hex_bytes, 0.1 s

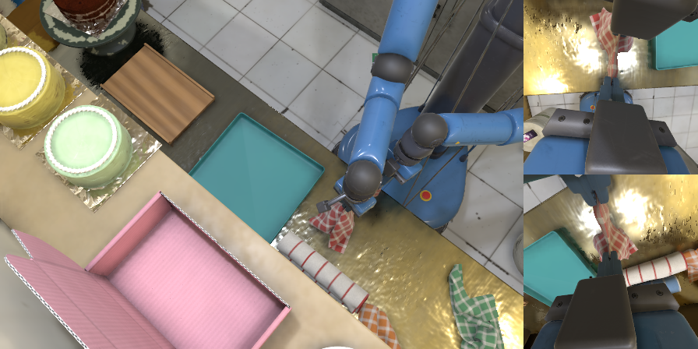R 165 1118 300, 0 100 0, 59 0 -80, 2. L 246 1114 358, -33 91 -24, -59 0 80, 3. Base. Camera 2078, -5 94 33, 100 5 0

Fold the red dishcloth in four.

80A852831800800800F1F7E17B0826800800800F05800800800
